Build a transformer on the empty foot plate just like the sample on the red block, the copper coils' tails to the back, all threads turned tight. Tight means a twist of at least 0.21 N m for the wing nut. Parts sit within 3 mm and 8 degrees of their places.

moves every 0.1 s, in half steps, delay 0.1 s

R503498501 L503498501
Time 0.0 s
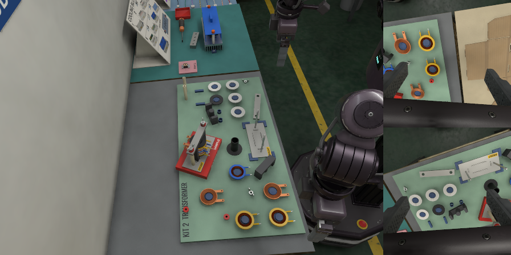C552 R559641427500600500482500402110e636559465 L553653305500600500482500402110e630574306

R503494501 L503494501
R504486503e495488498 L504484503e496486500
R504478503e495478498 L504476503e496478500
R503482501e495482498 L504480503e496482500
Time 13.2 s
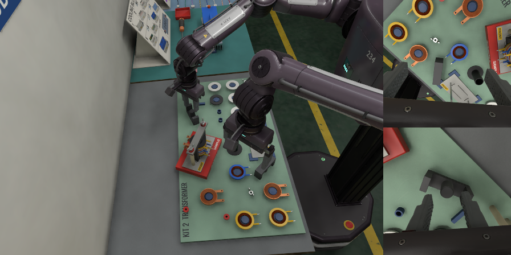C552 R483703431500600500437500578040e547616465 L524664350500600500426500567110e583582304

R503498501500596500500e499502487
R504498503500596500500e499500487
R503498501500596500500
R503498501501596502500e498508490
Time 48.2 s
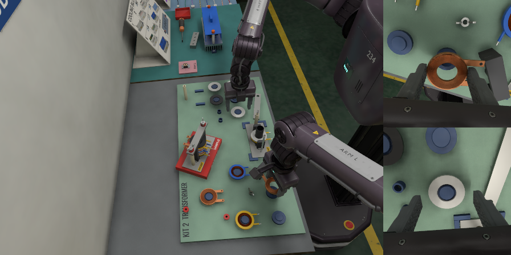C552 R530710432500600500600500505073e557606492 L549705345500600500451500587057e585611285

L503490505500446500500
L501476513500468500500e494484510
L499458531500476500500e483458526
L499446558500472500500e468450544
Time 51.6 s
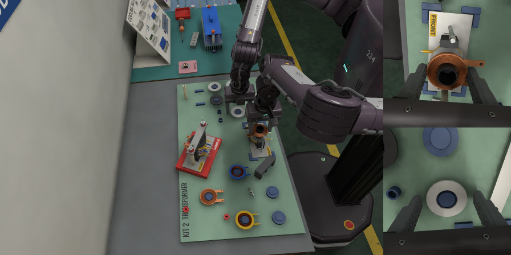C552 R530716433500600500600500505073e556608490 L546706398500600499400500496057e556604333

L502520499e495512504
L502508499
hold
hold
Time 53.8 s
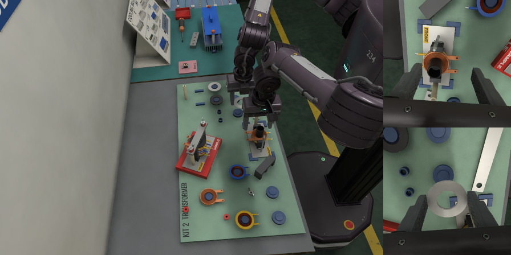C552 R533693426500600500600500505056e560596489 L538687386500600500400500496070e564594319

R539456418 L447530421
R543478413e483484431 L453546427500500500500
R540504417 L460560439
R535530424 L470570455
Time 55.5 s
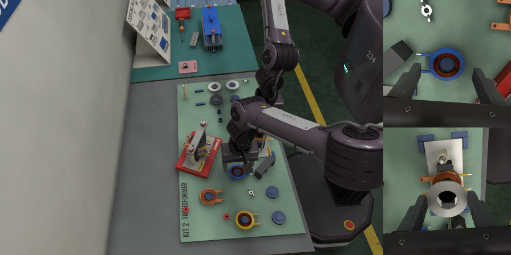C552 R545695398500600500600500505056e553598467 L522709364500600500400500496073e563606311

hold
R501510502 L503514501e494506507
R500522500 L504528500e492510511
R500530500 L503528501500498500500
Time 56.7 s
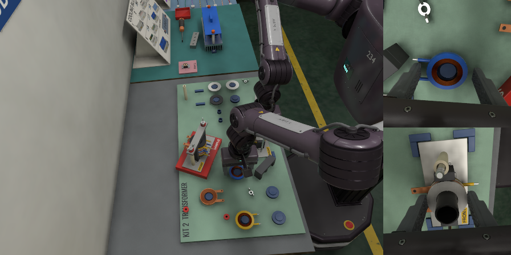C552 R545708398500600500600500505056e550604463 L522716364500600500400500495073e562608312

R501500502500500500513 L503500501500500500475
hold
hold
hold
R503500501
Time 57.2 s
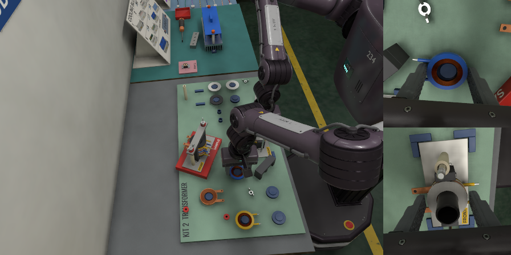C552 R545708398500600500600500505069e550604464 L523716364500600500400500495057e562609312

hold
R503496501 L503494501
R503482501 L503480501
R503462501 L501458502
R502434504500502500503 L501432502
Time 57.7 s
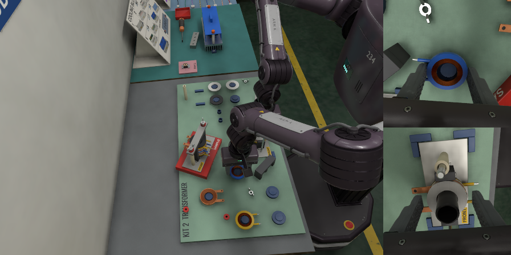C552 R545706398500600500600500505069e551602464 L523713364500600500400500495057e563606311

R501416511500506500500 L504410505
R496420533500510500500e524458542 L518408525e514454507
R490436558500514500500e526466561 L533418546e508456521
R484464583500518500500e527486576 L546436569
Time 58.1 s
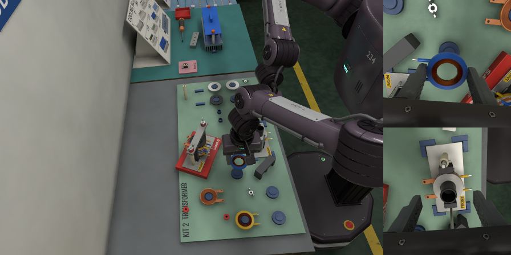C552 R544689403500600500600500499072e556594474 L525695367500600501400500495057e567597312

R480490598500518500500e528502582 L554454583
R479510601500518500500e527514580 L559472587
R480520598500518500500e527520576 L561490588
R482528597500518500500e530526572 L558514581
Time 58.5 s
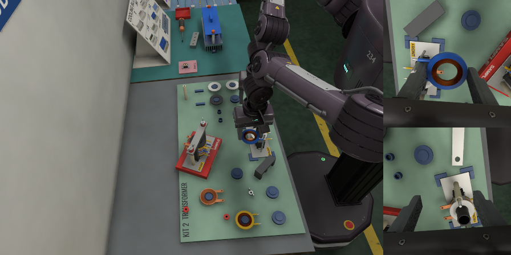C552 R539688424500600500599500485072e562596493 L536686385500600500400500495057e564593322

R481534595500518500500e532524562 L550532569
R480538593502518499500 L533540546
R479538592502518499500 L517536521
R481540591501516502500 L506520504
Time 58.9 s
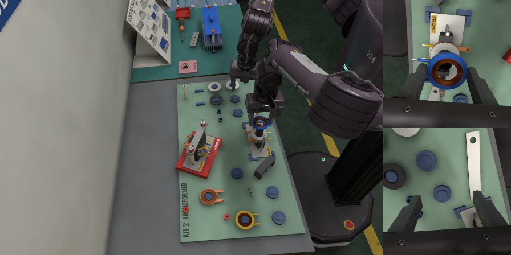C552 R534696445500600500596499472072e569602507 L545693399500600500400500495057e559597331

R482542588501516502500 L503506496
R485544585500518500500
R484540578500516500500e520522524
R488532559503512501500
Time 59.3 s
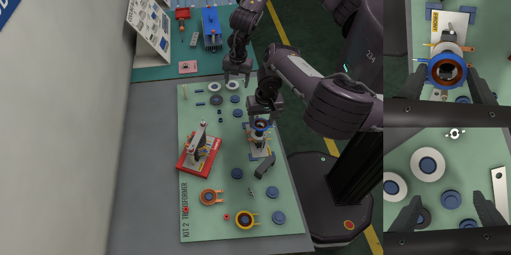C552 R529706465501600499591499459072e576609516 L545695399500600500400500495057e559598331

R493520537503508501500
R497510517e503514507
R500500504501502502500
hold
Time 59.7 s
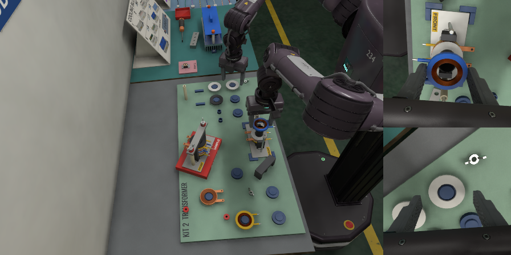C552 R527710472500600500589500455072e578611518 L545695398500600500400500495057e559598331

hold
hold
hold
R503498496
R502496495 L503500496
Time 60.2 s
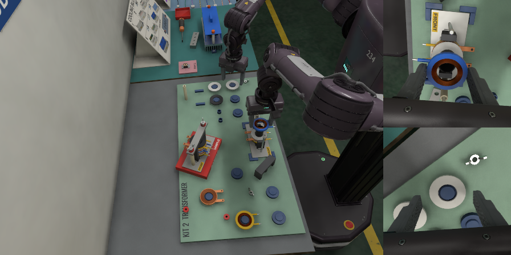C552 R528710472500600500589500455072e578611518 L545695399500600500400500495057e559598331

R502496495
R503498496
L501498497
hold
R502504499 L503502496
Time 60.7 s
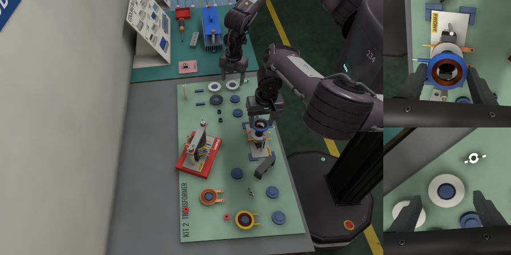C552 R528710472500600500589500455072e578611517 L545695398500600500400500495057e559598330

R503516501 L503512496
R503524501e494522501 L503524496
R503522501e494524501 L504530498
R503516501e496514500 L502530499
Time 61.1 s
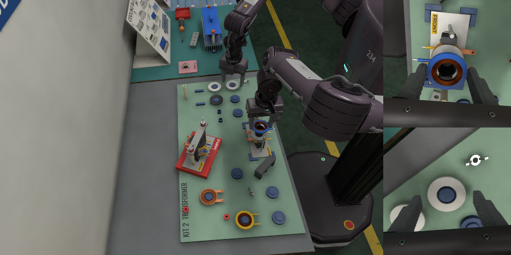C552 R528714472500600500589500454072e577615518 L546699398500600500400500495057e558601331

L504532498
L504530498
L501522497
L501512497
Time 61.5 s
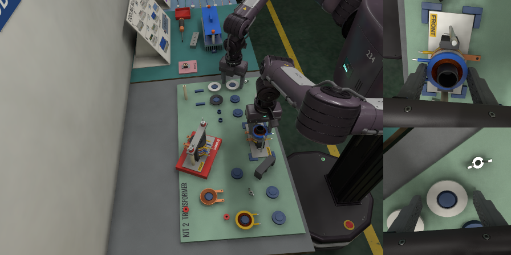C552 R528716472500600500589500455072e577615518 L546706398500600500400500495057e556604332

hold
L504500498
hold
hold
R501498497500500500475 L502498499500500500513
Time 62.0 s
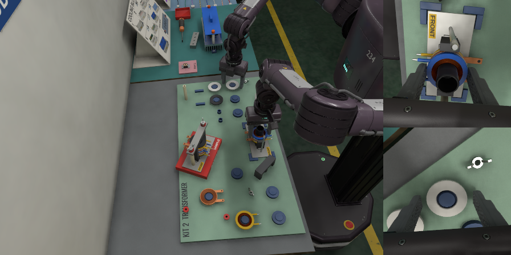C552 R528716472500600500589500455072e577615518 L546707398500600500400500495057e556605332

hold
hold
hold
hold
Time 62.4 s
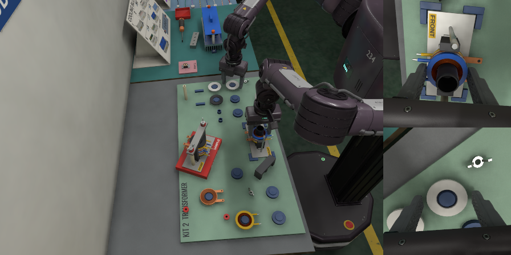C552 R528716472500600500589500455057e577615518 L546707398500600500400500495070e556605332

hold
R502492499 L501492497
R503476496500498500500 L501478497
R505456487500494500500 L500456496
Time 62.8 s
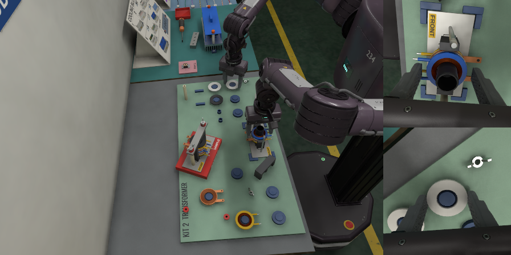C552 R528714472500600500589500455057e577614518 L545705398500600500400500495070e556604332

R509438472500490500500 L498432492500500500503e516460488
R513428452500486500500 L489424481e523456478
R517430432500484500500 L471434461e524466467
R518440421502484499500 L454454444
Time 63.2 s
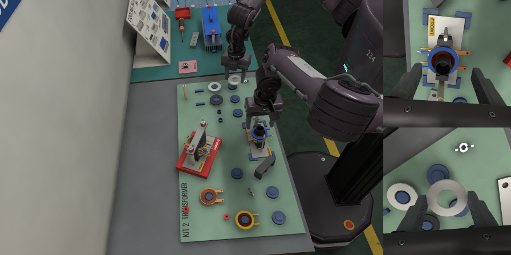C552 R530699462500600500593500464057e576609516 L542690394500600500400500495070e561595326

R519448414502484499500e464454453 L441480431
R522456410499484498500e466450447 L436502426
R524462409499484498500e468450442 L436514426
R523468407498484501500e470448432 L437520428
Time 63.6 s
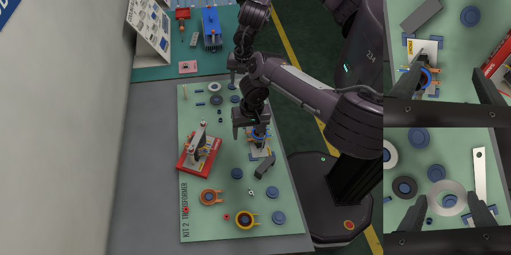C552 R535689443500600500597500476057e569598504 L528689378501600500400501495073e564595317

R522472406498484501500 L439526427
R524478405500484500500 L441532426
R525486402500484500500 L440536429
R525492402500484500500 L439536431
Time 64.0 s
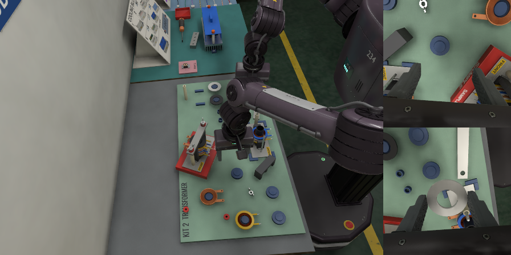C552 R540685422500600501599500488057e562592488 L514696362501600500400501495073e564600313

R524502405499484498500e470494417 L442538432499502503500
R522516410497484499500e472500418 L444540433
R520534420498484501500 L449540438e483540506
R517544441498488501500 L454534449e482544509
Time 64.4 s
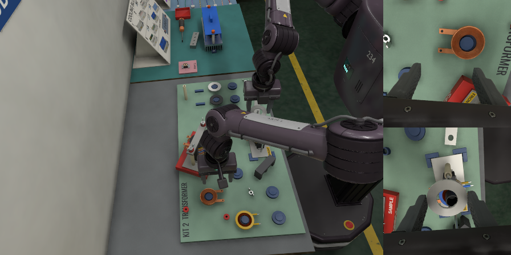C552 R544689402500600501600500501057e556592470 L501706347500600500400500496073e562606313

R508540470498492501500 L468524464e486540507
R503528492498494501500 L483512482e491528504
R504512503 L495504494
hold
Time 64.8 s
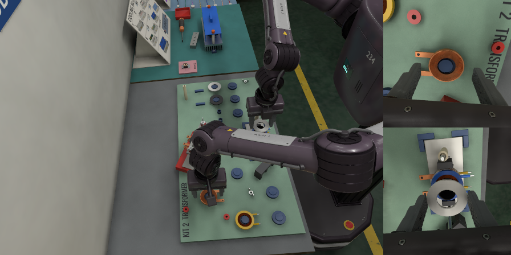C552 R545695398500600500600500505057e554595465 L496710341500600500400500496073e561612313

R503498501 L504496503500500500500
L503498501
hold
hold
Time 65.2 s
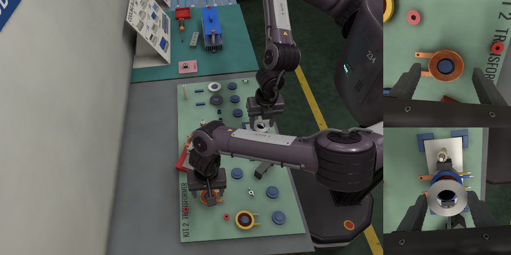C552 R545695397500600500600500505057e554595465 L496710341500600500400500496073e561612313

L504498503
R503498505 L505496506
R503500507
hold
hold
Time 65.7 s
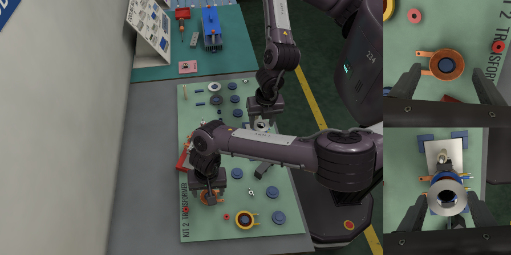C552 R546695398500600500600500505057e554595466 L497709342500600500400500496073e561612313

R501498502
hold
R501504502 L504510503
R500514500 L504526503
R502524499 L504530503
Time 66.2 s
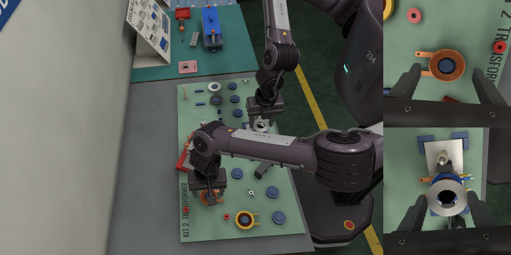C552 R545697398500600500600500505057e553596465 L497712342500600500400500496073e560613313

R502526499 L503522501
R503526501 L503512501
R504526503 L503504501
R504522503
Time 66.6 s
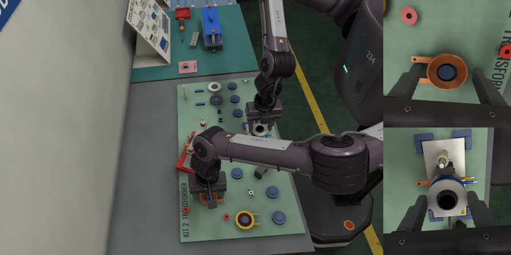C552 R545703398500600500600500505057e552600464 L497716342500600500400500496073e560615314

R501516502
R501510502
hold
hold
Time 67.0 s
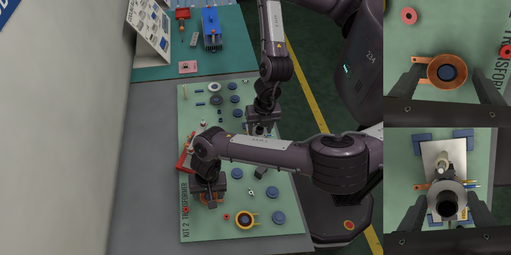C552 R545705398500600500600500505057e551601464 L497716342500600500400500496073e560615314

R503500501500500500513 L501498502500498500475
hold
L504498503
hold
hold
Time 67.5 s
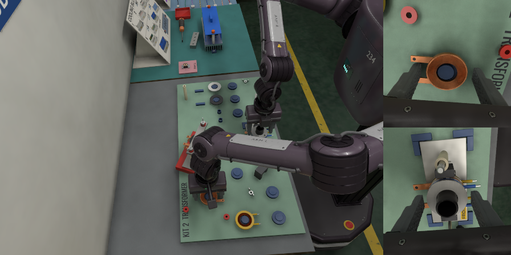C552 R545706398500600500600500505070e551602463 L497716342500600500400500495062e560615314

hold
R501492502 L503496501
R501476502 L503488501
R502456504500500500503 L503482501
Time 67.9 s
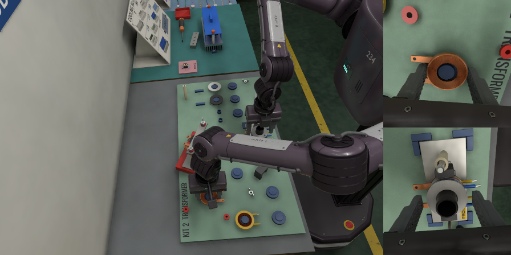C552 R545704398500600500600500505070e551600464 L497716342500600500400500495057e560615313

R501434506500502500500e516464515 L503480501
R495426518500506500500e521458526 L504482503500510500500
R481440544500512500500 L504490503500536500500
R469464570500516500500 L501496502498562501500e495502509
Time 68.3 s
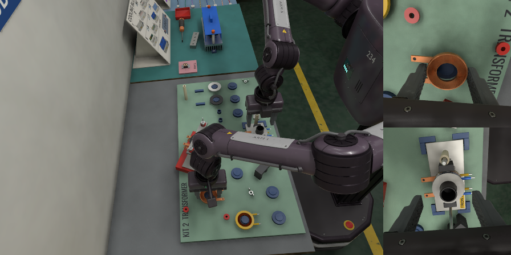C552 R544691401500600500600500502072e556593471 L497712342500600501400500502057e560613313

R459488588500516500500 L499498503498584501500
R455506596500516500500 L501498502500596500500e496504506
R455518596500518500500 L503496501500602500500e498510501
R456524594500518500500 L504498498500604500500
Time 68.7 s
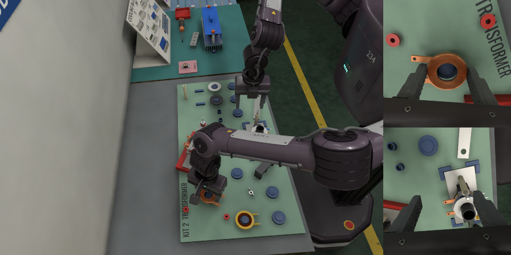C552 R534689420500600500599500489073e560594487 L496712342500600500422500563057e560613313

R457528591500518500500e516518548 L504498498500604500500e497500508
R457532591501518502500 L503496501500602500500e497506504
R455534592501518502500 L503498501500602500500
R458536593502518499500 L502498499500598500500e496504506
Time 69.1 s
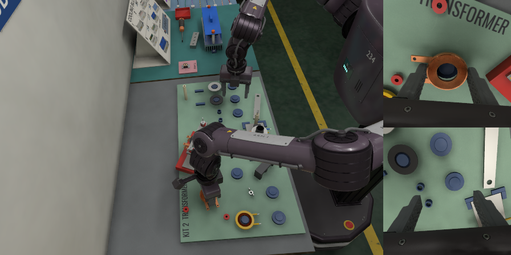C552 R524696440500600500597500475073e564599498 L497712342500600500490500600057e560612314

R457536591501518502500 L503498501501586502500
R457538587501518502500e505542529 L505496502500566500500e498508501
R460538585500518500500e501544522 L511484510500540500500
R465536576500516500500e498542514 L522472523500524500500
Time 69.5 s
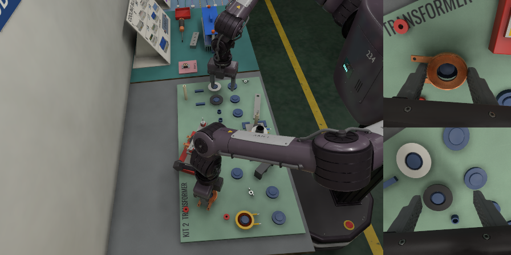C552 R513705460501600500592499462073e566607505 L497712342500600500547500588057e561613313

R475526556501510502500e499534512 L537460540500524500500
R486516535501508502500e495524503 L552454555500530500500
R494506516 L560452562500534500500
L562454566500534500500
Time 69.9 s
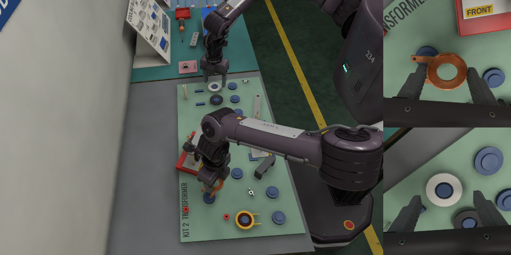C552 R508710471501600500589499454073e566612507 L506703353499600500564500577057e563605311

L565458567501534497500e504466518
L565460569501536497500
L564462569500536500500
L565464571500534500500
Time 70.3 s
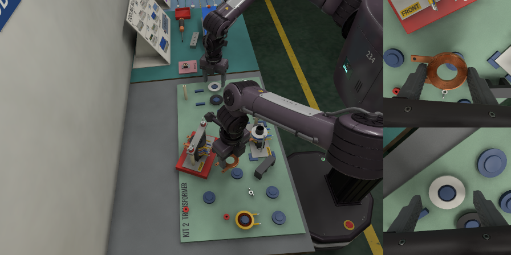C552 R508710471500600500589500454073e566612507 L519694368500600500583500556057e565598314

L566470570499534498500
L567474572500536500500
L568482574502536499500
L567492572502534499500
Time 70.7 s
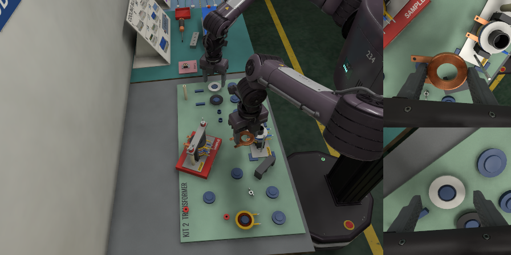C552 R508710471500600500589500454073e566612507 L533688384500600500595501532057e563594322

L559512565500532500500
L549528552500528500500e483504548
L530536530502522499500
L513532509502514499500
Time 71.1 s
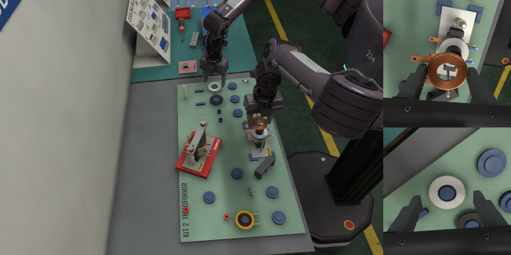C552 R508710471500600500589500455073e566611507 L545692398500600500600500509057e560595331

L504516498
hold
hold
hold
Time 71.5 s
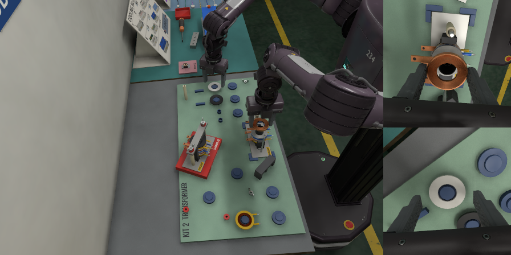C552 R508710471500600500589500455073e566612507 L545695398500600500600500505057e559596331

hold
hold
R502496495 L502498495
hold
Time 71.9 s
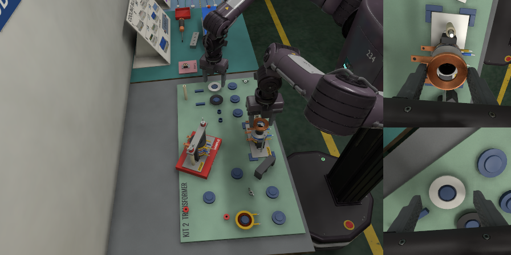C552 R508710471500600500589500454073e566611507 L545695398500600500600500505057e559596331

hold
L501500497500502500500
hold
hold
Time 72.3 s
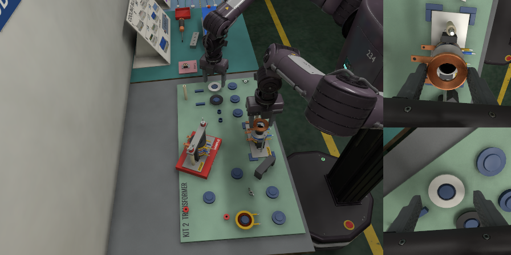C552 R508710471500600500589500454073e566611507 L545695398500600500600500504057e559596331

R502506499 L504504498
R503520501 L504512498500498500500
R503524501 L504520498
R502520499 L502522499
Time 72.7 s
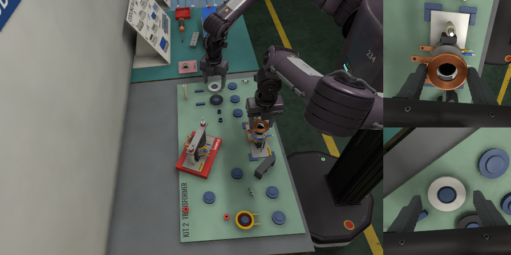C552 R508714471500600500589500455073e566613507 L546698398501600500600499505057e559597331

R502512499 L501522497
L503524496501500502500
L504520498
L502514499
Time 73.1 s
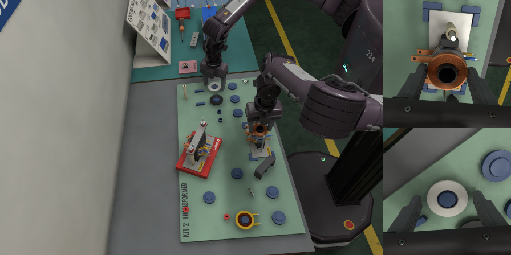C552 R508716471500600500589500455073e565614507 L546703398500600500600500505057e557600332

L501508497
hold
hold
R503498496500500500475 L502498499500500500513
hold
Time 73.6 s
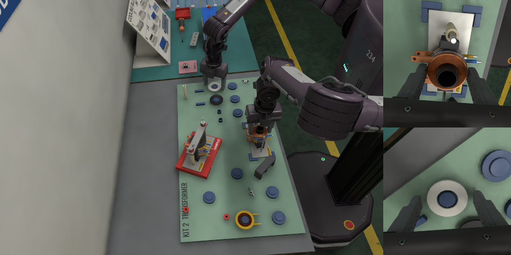C552 R508716471500600500589500454073e565614507 L545705398500600500600500505057e557601332

R502498499
hold
hold
hold
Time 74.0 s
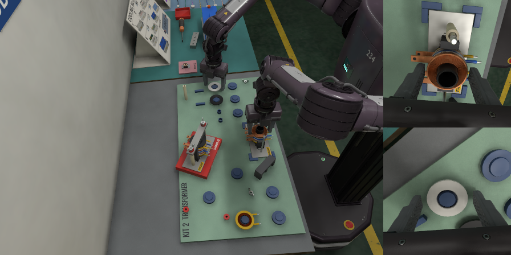C552 R508716471500600500589500455058e565614507 L545705398500600500600500505070e557601332

hold
R503488496 L504488498
R503472496500498500500 L504472498500500500495
R510452484501494502500 L500448496
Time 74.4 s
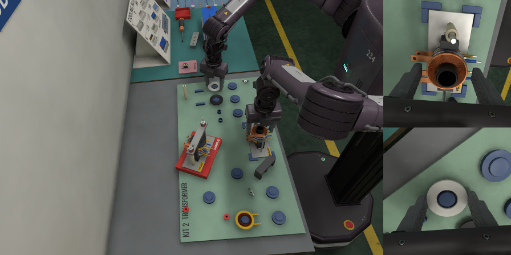C552 R508714471500600500589500455057e566613507 L546703398500600500600500505070e558600332

R521436461500490500500 L499426494
R531432439502486499500e498466486 L496428473
R538440425502484499500e492468477 L487448444
R542450416500484500500e491470476 L477474418
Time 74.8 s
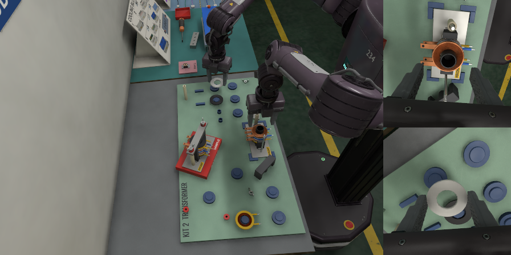C552 R513701462500600500593500463057e567606506 L544689394500600500600500505065e563593324

R543456413499484498500e487476473 L475496404
R543460413499484498500e484476466 L473512400e530504433
R546464414500484500500e483462455 L473520400e529510440
R547468412500484500500e482462449 L474526402e528516443
